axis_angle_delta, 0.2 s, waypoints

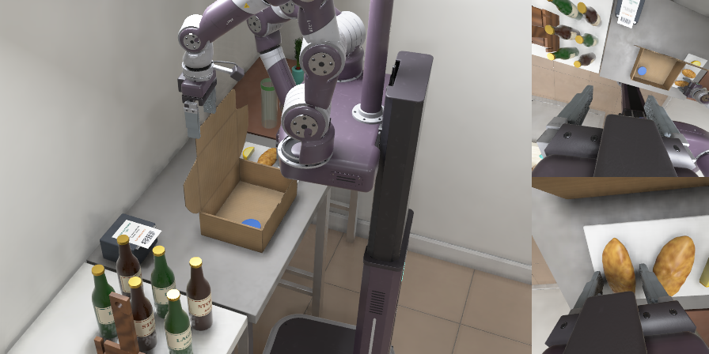R 203 -263 24, -1 0 -100, 100 -1 -1, 66. L 301 221 498, 0 -1 -100, 0 -100 1, 94. Base. Camera -228 1487 1443, 22 -74 -63, -96 -28 0

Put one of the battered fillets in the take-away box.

right position: 0.1 0.1 -0.2; rotation: -0.60 -0.69 0.41 0.1; gripper: 6.7
left position: 0.0 0.0 0.0
base: 0.0 0.0 0.0
